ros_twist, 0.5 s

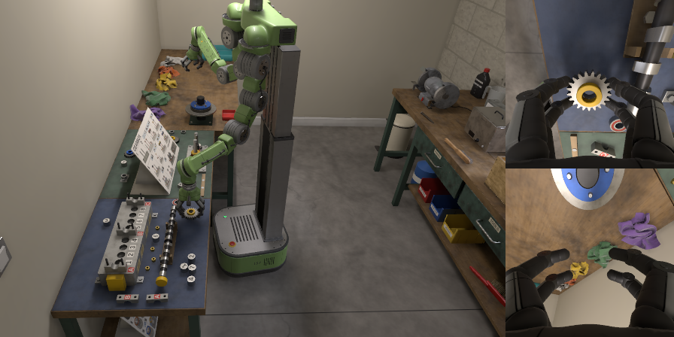R 282 -568 1128, 17 -33 -93, 88 47 -1, 52, tips 19 -34 134, 18 34 133, -18 34 134, -18 -34 134. L 404 446 848, 0 0 -100, 98 -17 0, 53, tips 18 34 146, 18 -36 146, -18 -32 146, -18 32 146. Base. Camera 482 1741 2023, -22 -78 -58, -97 23 5

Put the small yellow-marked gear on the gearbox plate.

right_twist: {linear: {x: 0.000, y: -0.001, z: -0.001}, angular: {x: 0.00, y: 0.00, z: 0.00}}
right_gripper: {position: 0.052}
right_thumb: {thumb_x: 0.000, thumb_y: 0.000, thumb_z: 0.000}
right_index: {index_x: 0.000, index_y: 0.000, index_z: 0.000}
right_middle: {middle_x: 0.000, middle_y: 0.000, middle_z: 0.000}
right_ring: {ring_x: 0.000, ring_y: 0.000, ring_z: 0.000}
left_twist: {linear: {x: 0.039, y: -0.175, z: 0.142}, angular: {x: -0.06, y: 0.02, z: 0.09}}
left_gripper: {position: 0.038}
left_thumb: {thumb_x: 0.000, thumb_y: 0.000, thumb_z: 0.000}
left_index: {index_x: 0.000, index_y: 0.000, index_z: 0.000}
left_middle: {middle_x: 0.000, middle_y: 0.000, middle_z: 0.000}
left_ring: {ring_x: 0.000, ring_y: 0.000, ring_z: 0.000}
cmd_vel: {linear: {x: 0.000, y: 0.000}, angular: {z: 0.000}}
